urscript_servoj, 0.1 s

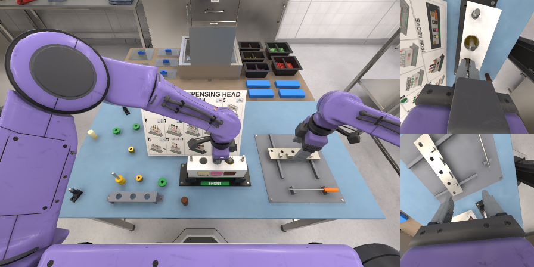R joints 137 78 37 120 -57 -95 -6, 418 -346 178, 0 0 -100, -95 30 0, 67. L joints 127 -9 47 98 -31 -54 -2, 400 -63 135, 1 0 -100, -100 0 -1, 9. Torso joints 813. Base. Head 0 55. Camera 120 0 693, 58 0 -82, 0 -100 0
servoj([2.3871, 1.3563, 0.6442, 2.1012, -0.9957, -1.6587, -0.1008]) # right
rq_move(74) # right
servoj([2.2208, -0.1645, 0.8231, 1.7058, -0.5475, -0.9426, -0.0409]) # left
rq_move(231) # left
set_torso([0.813])
set_base([0.000, 0.000, 0.0000])
set_head([0.0008, 0.9581])

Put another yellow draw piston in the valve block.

servoj([2.3863, 1.3521, 0.6454, 2.0974, -0.9920, -1.6583, -0.1023]) # right
servoj([2.2226, -0.1709, 0.8205, 1.7055, -0.5452, -0.9464, -0.0373]) # left
rq_move(198) # left
set_base([0.000, 0.000, -0.0003])
set_head([0.0013, 0.9554])
